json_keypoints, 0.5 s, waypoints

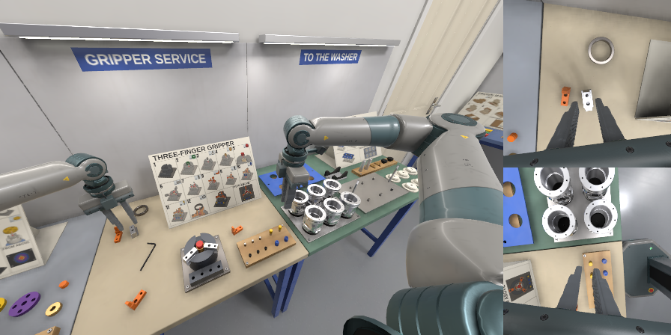R 463 -317 160, 0 0 -100, -97 25 0, 22. L 690 222 61, 1 -3 -100, 27 -96 3, 34. Base. Camera 137 -37 589, 75 -34 -57, -41 -91 0
{"right": {"points": [462.9, -317.3, 280.0, 483.5, -322.1, 160.1, 443.2, -311.5, 159.9]}, "left": {"points": [689.0, 224.7, 181.4, 697.3, 195.7, 62.2, 682.9, 247.4, 60.7]}, "base": [0.0, 0.0, 0.000]}

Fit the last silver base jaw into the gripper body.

{"right": {"points": [462.7, -317.2, 280.2, 483.3, -322.1, 160.3, 443.0, -311.5, 160.2]}, "left": {"points": [690.7, 220.5, 147.8, 698.5, 194.7, 27.8, 684.3, 246.5, 27.7]}, "base": [0.1, -0.2, -0.001]}
